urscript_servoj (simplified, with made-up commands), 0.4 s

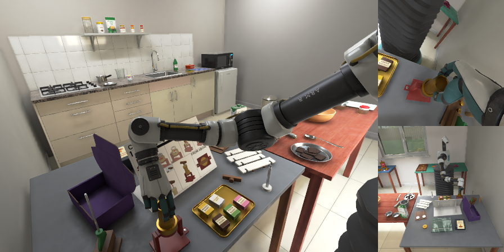R joints 21 41 76 75 -108 -97, 398 -416 162, 0 0 -100, -11 99 0, 44, tips 15 18 124, 24 76 125, 6 76 125, -10 40 66, -22 39 59. Torso joints 456. Base. Camera 431 -17 594, -26 -87 -41, -95 31 -5
servoj([0.3710, 0.7106, 1.3246, 1.3158, -1.8769, -1.6846])
rq_move(139)
set_thumb([0.015, 0.018, 0.124])
set_index([0.024, 0.076, 0.125])
set_middle([0.006, 0.076, 0.125])
set_ring([-0.010, 0.040, 0.066])
set_little([-0.022, 0.039, 0.059])
set_torso([0.456])
set_base([0.000, 0.000, 0.0000])

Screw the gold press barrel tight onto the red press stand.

servoj([0.0153, 0.9329, 1.6403, 1.4640, -1.2535, -1.0166])
rq_move(191)
set_thumb([0.016, 0.035, 0.122])
set_index([0.023, 0.067, 0.124])
set_middle([0.006, 0.068, 0.123])
set_ring([-0.010, 0.040, 0.061])
set_little([-0.020, 0.040, 0.055])
set_base([0.000, 0.000, -0.0001])
